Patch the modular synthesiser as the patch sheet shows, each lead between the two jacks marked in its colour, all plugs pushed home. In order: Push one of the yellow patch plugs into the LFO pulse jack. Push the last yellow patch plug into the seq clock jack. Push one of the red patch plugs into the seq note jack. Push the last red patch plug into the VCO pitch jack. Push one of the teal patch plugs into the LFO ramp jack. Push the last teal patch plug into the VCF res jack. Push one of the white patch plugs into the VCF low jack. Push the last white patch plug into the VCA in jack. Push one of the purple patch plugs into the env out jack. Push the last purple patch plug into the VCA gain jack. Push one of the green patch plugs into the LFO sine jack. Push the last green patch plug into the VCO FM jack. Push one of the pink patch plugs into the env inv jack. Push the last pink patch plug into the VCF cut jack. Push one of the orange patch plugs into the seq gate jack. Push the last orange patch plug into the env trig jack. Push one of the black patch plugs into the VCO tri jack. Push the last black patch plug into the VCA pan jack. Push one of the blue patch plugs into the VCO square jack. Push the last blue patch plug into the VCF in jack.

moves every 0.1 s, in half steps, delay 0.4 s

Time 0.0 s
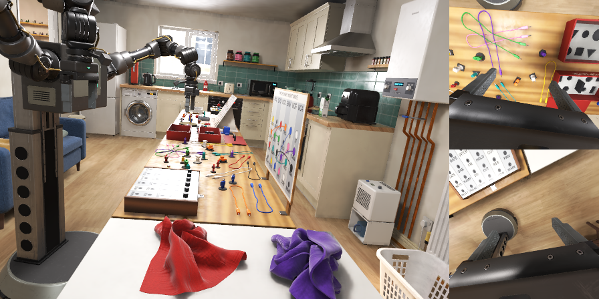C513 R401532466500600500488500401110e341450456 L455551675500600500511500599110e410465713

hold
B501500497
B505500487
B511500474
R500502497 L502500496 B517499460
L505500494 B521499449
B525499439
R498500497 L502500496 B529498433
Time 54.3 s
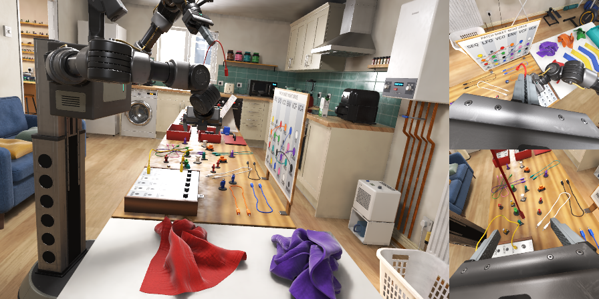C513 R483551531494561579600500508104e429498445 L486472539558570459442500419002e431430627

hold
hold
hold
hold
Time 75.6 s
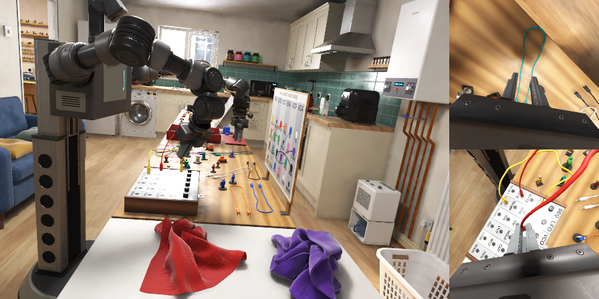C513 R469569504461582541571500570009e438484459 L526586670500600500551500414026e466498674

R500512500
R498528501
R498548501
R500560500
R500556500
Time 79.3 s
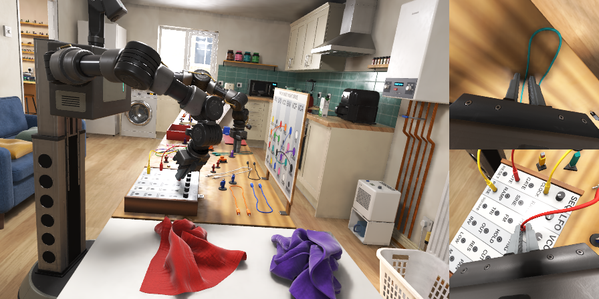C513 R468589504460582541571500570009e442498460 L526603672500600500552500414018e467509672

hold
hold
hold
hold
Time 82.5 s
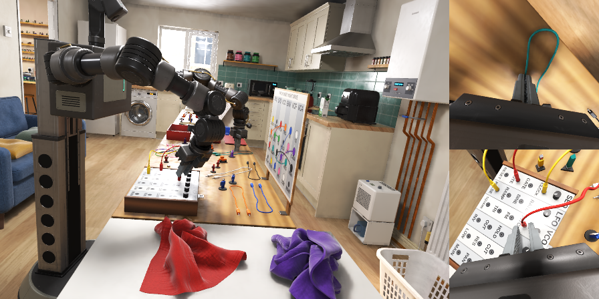C513 R471584502460582541571500570019e442495461 L526600671500600500552500414003e467507673

R523430603522560516500 L472422466488474497500
R523444613526566515540 L470412460488472494500
R523454606527564512540 L465406454485468494500
R522460591525558506540 L460402450483462491500e456458561
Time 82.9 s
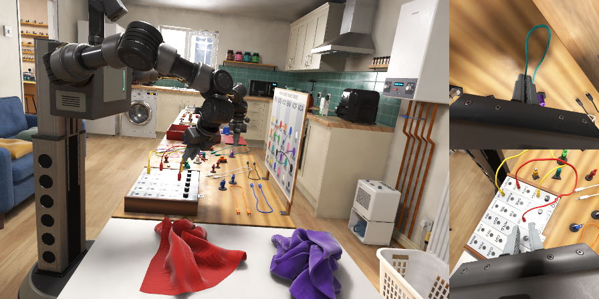C513 R477565501463580547577499563019e440485461 L523590667503600495560495420003e463499683

R517468572521544504540 L457396447480456490500e452456559
R511476554514532502540 L458392449476454488500e450456556
R506486531508520501500 L461390449475456487500e449452549
L464386452475456487500e451456542
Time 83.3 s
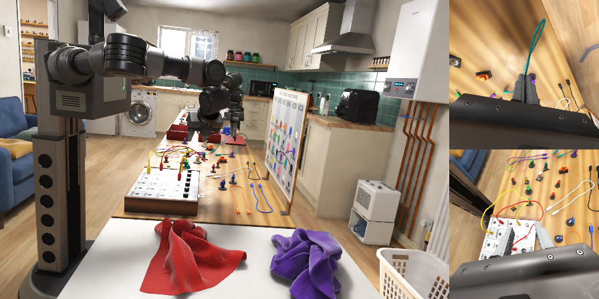C513 R481554521480568570596500527057e433499449 L517573660509599488574485435003e455491695

L468384454475456487500e455458534
R500502500 L473380461475456487500
L475380461474458485500
L477378457472458486500e469454509
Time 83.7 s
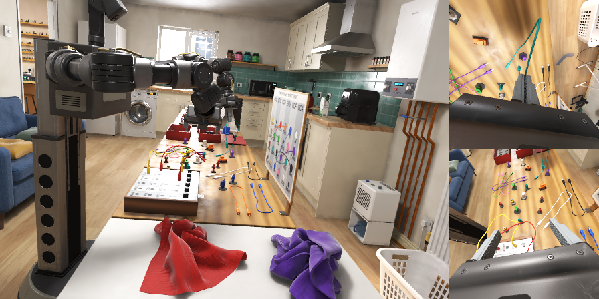C513 R483550531494562578600500508104e430505445 L509552650523595478588470462003e445482705

L480384450474460489500e472436493
L482390443476462491500e483432478
L484402439478464494500e490434470
L486410438478466497500e491432462
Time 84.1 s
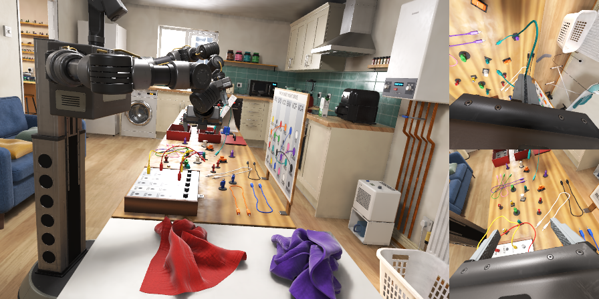C513 R483550531494562578600500507104e430505445 L504529642540587472590457495003e438475709

L486418432479470499500e495432454
L484424426480472500500e502436443
L483430412480472503500e500426430
L483438402481474505500e500426417
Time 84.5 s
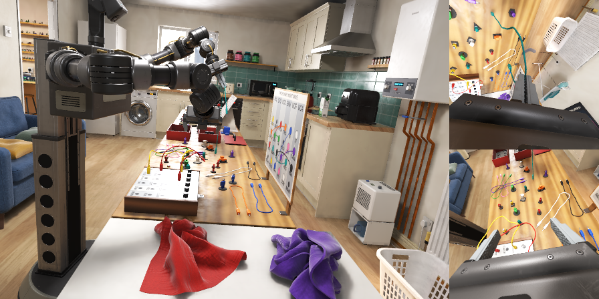C513 R483550531494562578600500507104e430505445 L500509631552580470585454525003e436461704

L482450393483478508500e505436411
L481460389483482511500e515452408
L482468388481484512500e517460407
L484470386481484512500
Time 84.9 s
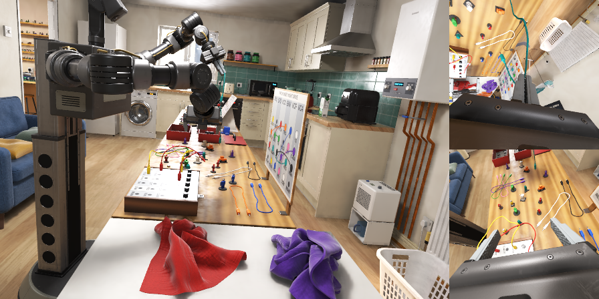C513 R483550531494562578600500507104e430505445 L497495617557576470579459546003e435448691

L482470388482484509500
L481470386482484509500
L481470386482486506500
L482470388482486506500e499480406
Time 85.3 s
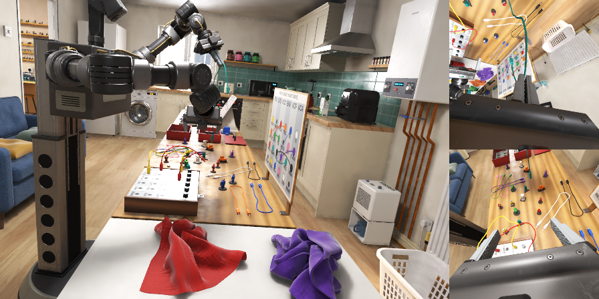C513 R483550531494562578600500507104e430505445 L494487595556577469574471560003e438439673

L485470394482488506500e492482410
L485472401484488505500
L487474410484490502500
L488476418486490501500
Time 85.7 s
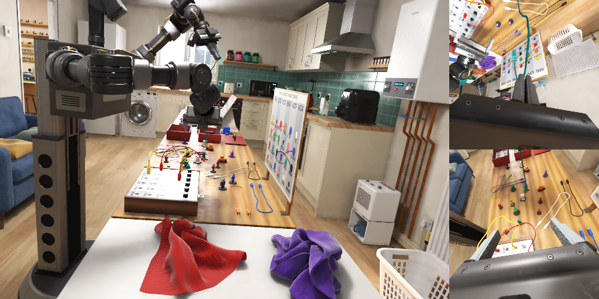C513 R483550531494562578600500507104e430505445 L491481573555576465569482570003e440435654

L491480432487492500500
L491482442488492501500
L492486450490494500500
L495486456493496500500
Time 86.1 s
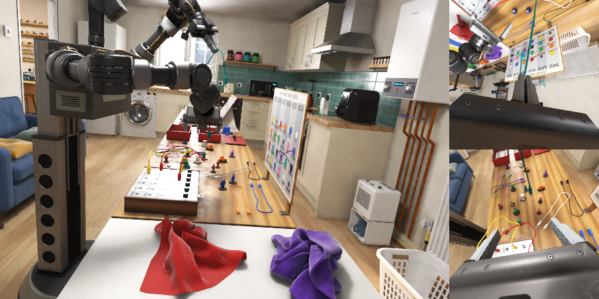C513 R483550531494562578600500507104e430505445 L488476554555574462563492577003e438433639

L495490466494496499500
L496492475
L498496487497498500500
hold
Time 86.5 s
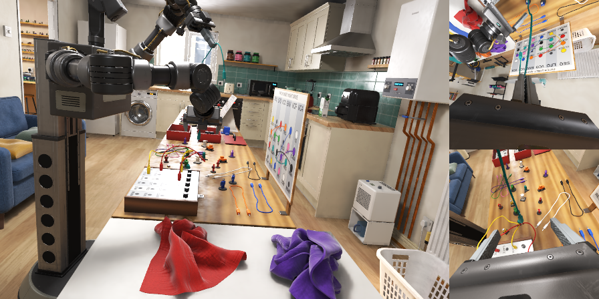C513 R483550531494562578600500507104e430505445 L487473543557572460560498580003e437433630

hold
hold
hold
hold
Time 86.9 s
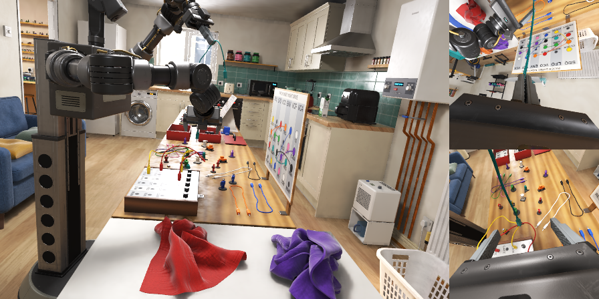C513 R483550531494562578600500507104e430505445 L486472538558571459558500581003e436433626

R500502500
hold
R498502501
hold
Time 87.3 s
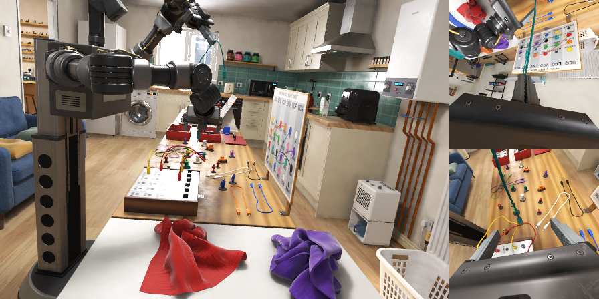C513 R483550531494562578600500507104e430505445 L486472539558571459558500581003e436433626

hold
R500500500
hold
hold
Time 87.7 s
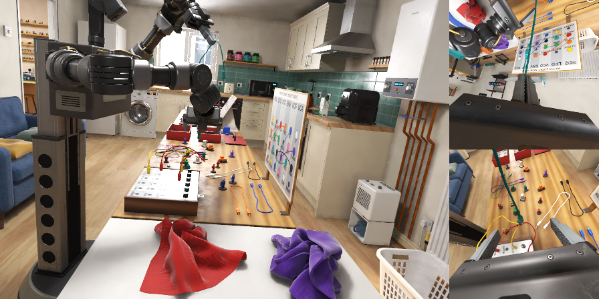C513 R483551531494562578600500507104e430505445 L486472539558571459558500581003e436433626

hold
hold
hold
hold
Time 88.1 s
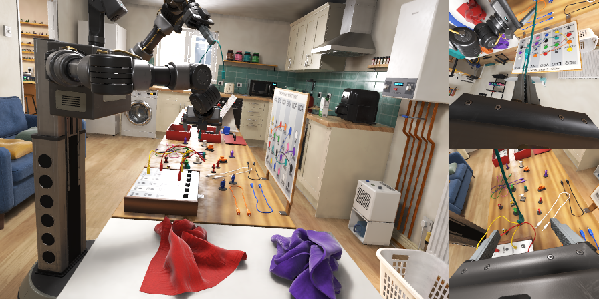C513 R483551531494562578600500507104e430505445 L486472539558571459558500581003e436433626

R500500503
R498500514
R497500530
R496498548e518500514
R496498561
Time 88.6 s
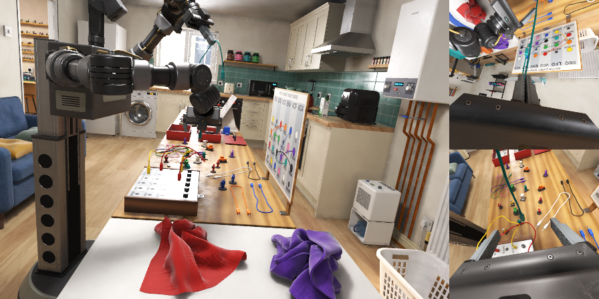C513 R483551531494562578600500507104e430505445 L486472539558571459558500581003e436433626

R494498565
R494500562500500500476
R496500548
R497500535
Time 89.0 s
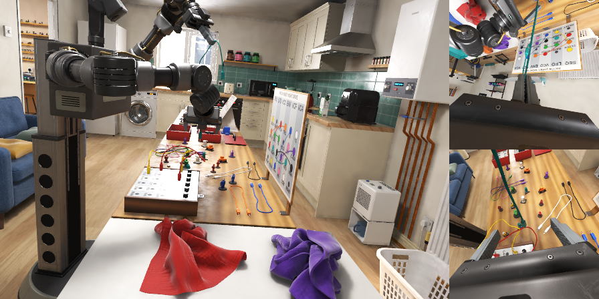C513 R482551539494562578600500508104e433506448 L486472539558571459558500581003e436433626

R499500518
hold
hold
R500500500502500499460
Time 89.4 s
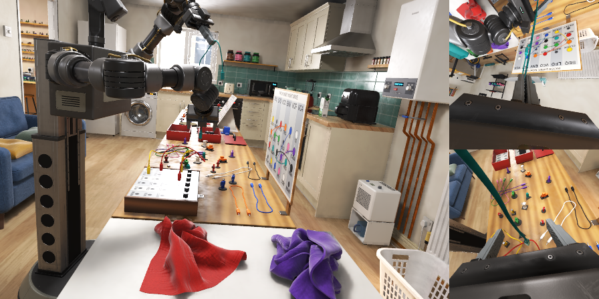C513 R482551548494562578600500508080e437507453 L486472539558571459558500581003e436433626

R500500500502500499460
R500500500500500500460
R500500500500500500460
R500500500500500500460
R500500500500500500472
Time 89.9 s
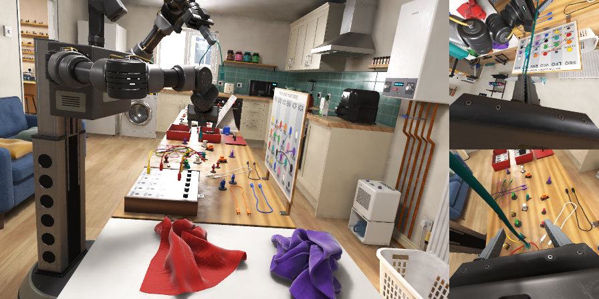C513 R481551549494562579600500508078e437508453 L486472539558571459558500581003e436433626

hold
hold
hold
R500506500492500499500
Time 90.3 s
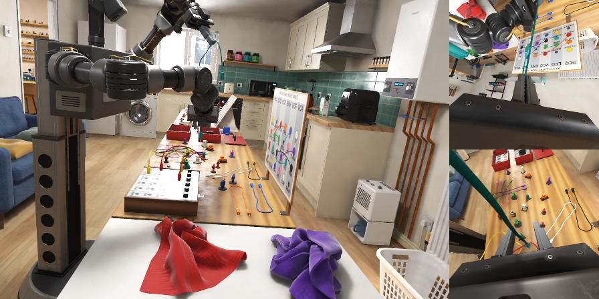C513 R482551549494562579600500508024e437508453 L486472539558571459558500581003e436433626

R499512498482500499500
R499518498472500499500
R500522497466500498500
R500522497463500498500
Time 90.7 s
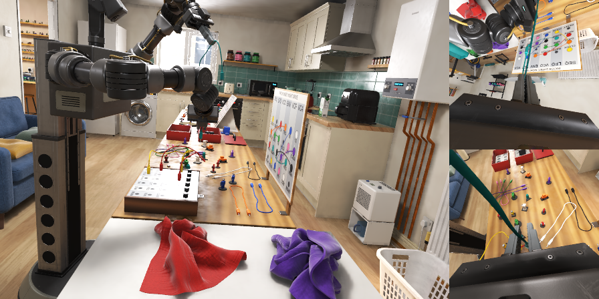C513 R482551549494563578600500508014e437507453 L486472539558571459558500581003e436433626

R501522494465500497500
R501516494470500497500
R499512496476500498510
R500506497
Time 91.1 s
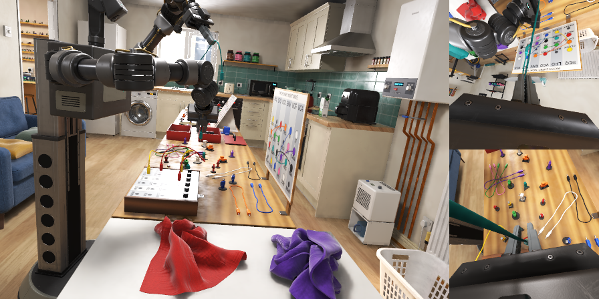C513 R482555549495577563600500508014e442500459 L486472539558571459558500581003e436433626

R499502498
hold
hold
hold
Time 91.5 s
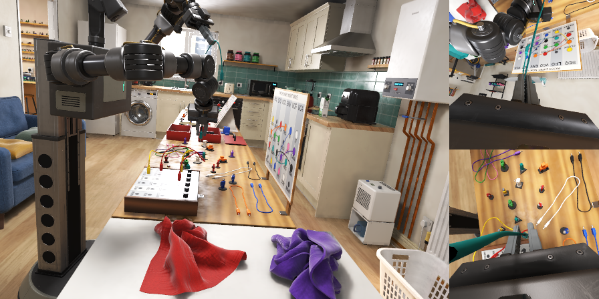C513 R482558548496586550600500508024e445495465 L486472539558571459558500581003e436433626

hold
hold
hold
hold
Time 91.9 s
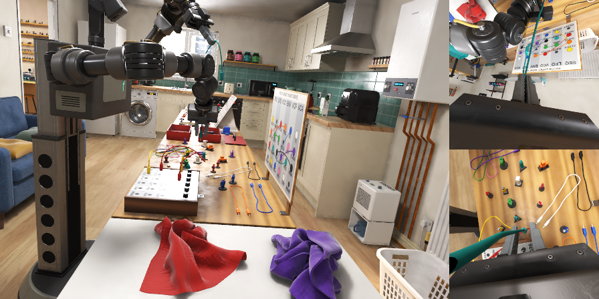C513 R482558548496587550600500508024e445495465 L486472539558571459558500581003e436433626

hold
hold
R500500500500500500476
hold
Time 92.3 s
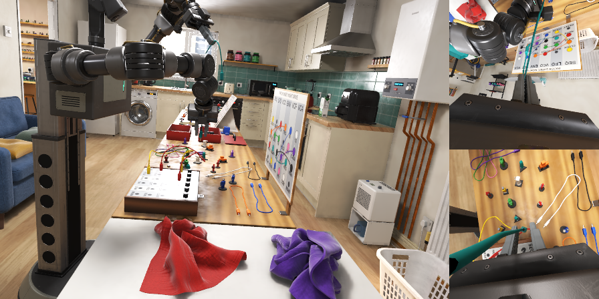C513 R482558548496587550600500508024e445495465 L486472539558571459558500581003e436433626

hold
hold
hold
hold
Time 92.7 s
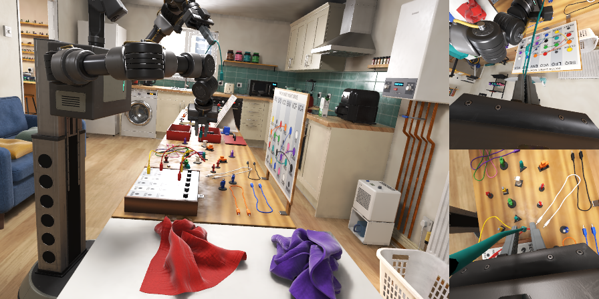C513 R482558548496587550600500508014e445495465 L486472539558571459558500581003e436433626

hold
hold
hold
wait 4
R497500500500498500500 L498502501
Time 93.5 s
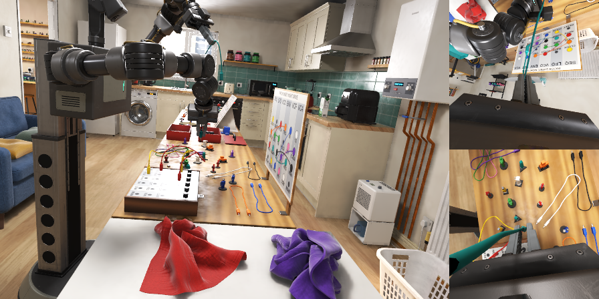C513 R482558548496587550600500508012e445495465 L486472539558571459558500581003e436433626

R486500488500490500500e494490492 L491516504502504503500e502498509
R472502473500478500500 L484534509505508506500
R453504455500466500500 L474556515508512511500
R438506442500454500500 L463576518511516514500
R424506427500444500500 L455594524515522516500
R413508415501434502500 L448608527516526518500e542534529
R408510409500430503500 L446614531519526518500e541538524
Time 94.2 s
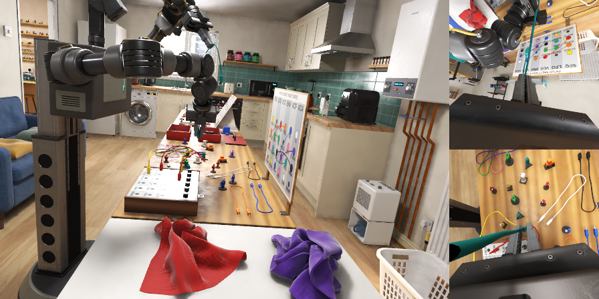C513 R477558543490587549598500520012e443494462 L483477540553574458562500579003e438434629

R413514413500432503500e474458479 L447612530519524518500e538538517
R428528429498444501500e483466488 L455598527516522515500e533536507
R448540444498458501500 L461582522515518514500
R464544462498472501500 L471562517512514509500
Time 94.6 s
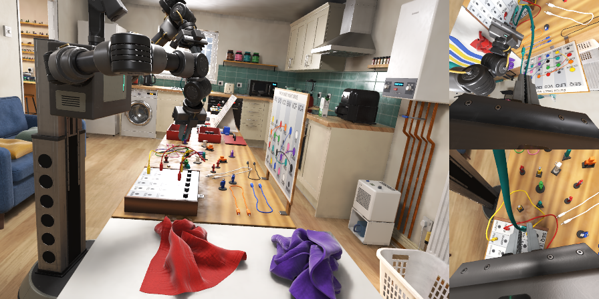C513 R461560528472586542582499557012e437491455 L474497545538583459573500568003e445440634

R479534476500482500500 L481542512508510507500
R489520488 L489522506505506504500
L495508504
hold
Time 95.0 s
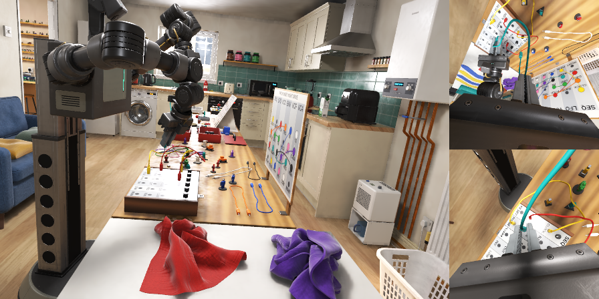C513 R450566516460586531561500579012e435488453 L466514549526590464581500559003e451446635

R500498500
hold
hold
hold
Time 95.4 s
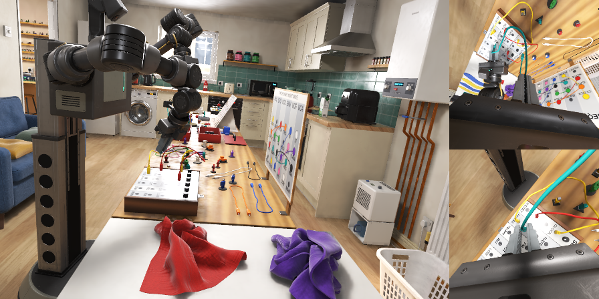C513 R449569515459586530558500581012e435489452 L465517550524591466583500556003e452448635

hold
hold
hold
hold
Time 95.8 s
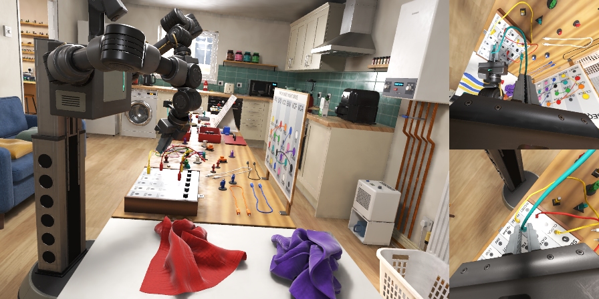C513 R449569515459586530558500581012e435489452 L465517550524591466583500556003e452448635

hold
R500502500 L500502500
R500516500 L498514501
R498534501 L498532501
R498552501 L500548500
R498560501 L502556499
R500554500 L500550500
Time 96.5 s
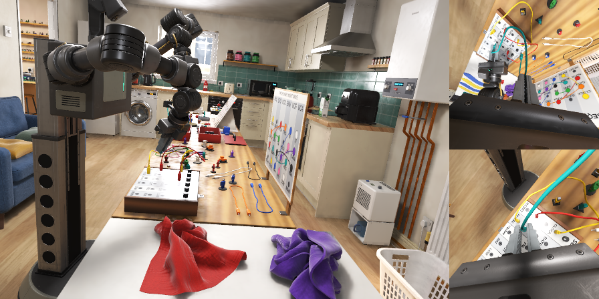C513 R449570515459586530558500581012e435489452 L465517550524591465582500557003e452448635

R500540500 L498536501
R498522501 L498518501
L498508501
hold
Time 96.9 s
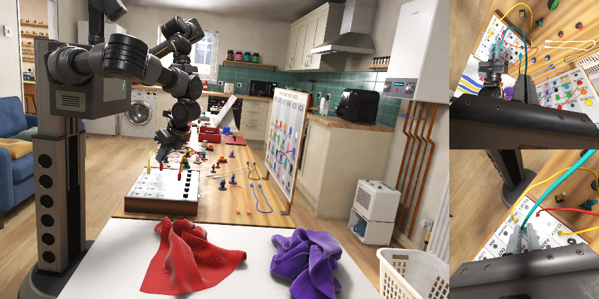C513 R449580515459586530558500581012e436496453 L465527550524591466583500557003e456454634

R499500498
L500500500
hold
hold
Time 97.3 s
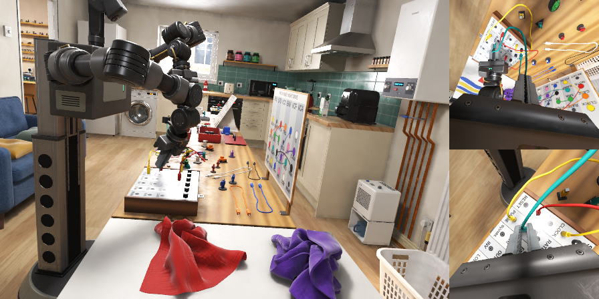C513 R449583515459586530558500581012e437498453 L465530550524591465582500557003e457455634

hold
hold
hold
hold
